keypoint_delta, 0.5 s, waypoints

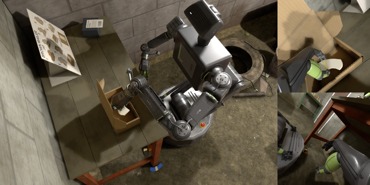R 19 1507 988, -3 93 -37, -7 -37 -93, 70, tips 15 4 124, 24 89 125, 6 89 126, -10 40 66, -21 39 59. L -127 1115 546, 1 100 -1, 95 -1 31, 37, tips 15 -20 124, 24 -70 126, 7 -74 126, -11 -43 56, -22 -42 51. Base. Camera 1995, -2 87 49, 100 2 0

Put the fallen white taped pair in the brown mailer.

R500500500499499496500502505t500500500m500499499r500500500l500500499 L495558498484500496512500504t501488498i500506499m500506499r500500500l501502502 B500500500
